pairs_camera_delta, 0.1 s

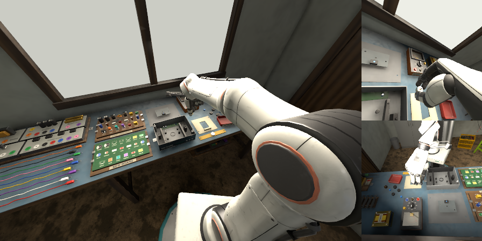R 67 -59 771, 6 69 72, 19 -72 67, 14, tips 22 48 176, 34 82 178, 9 85 178, -14 61 80, -31 60 72. Base. Head 4 45. Camera 606, 0 -70 -71

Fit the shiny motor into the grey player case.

position x=-37 y=+26 z=-25 rotation rx=-0.5 ry=-6.3 rz=-7.2 grip=-14 thumb thumb_x=+1 thumb_y=+12 thumb_z=-4 index index_x=-1 index_y=-6 index_z=-2 middle middle_x=+0 middle_y=-7 middle_z=-3 ring ring_x=+0 ring_y=+0 ring_z=-1 little little_x=+1 little_y=+0 little_z=+0 | base forward=+0 left=+0 turn_left=+0.0 | head pan=+0.1 tilt=+0.0
